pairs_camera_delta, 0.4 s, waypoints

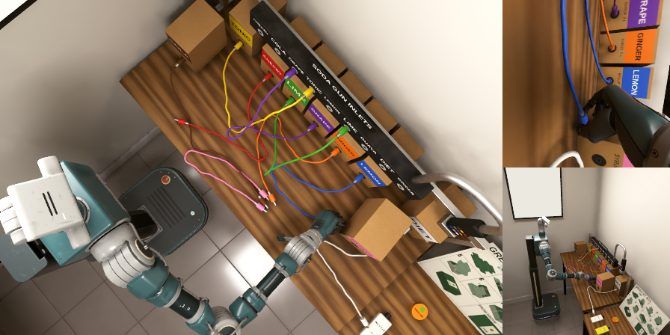R 295 197 1314, 69 22 69, 23 -97 7, 16, tips 15 25 125, 15 69 125, 6 44 74, -10 40 66, -22 39 60. Base. Camera 1338, 1 -9 -100

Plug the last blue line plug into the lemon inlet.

position x=+0 y=+0 z=+0 grip=-7 thumb thumb_x=+0 thumb_y=+5 thumb_z=+0 index index_x=+0 index_y=-4 index_z=+0 middle middle_x=+0 middle_y=+0 middle_z=+0 ring ring_x=+0 ring_y=+0 ring_z=+0 little little_x=+1 little_y=+0 little_z=+0 | base forward=+0 left=+0 turn_left=+0.0
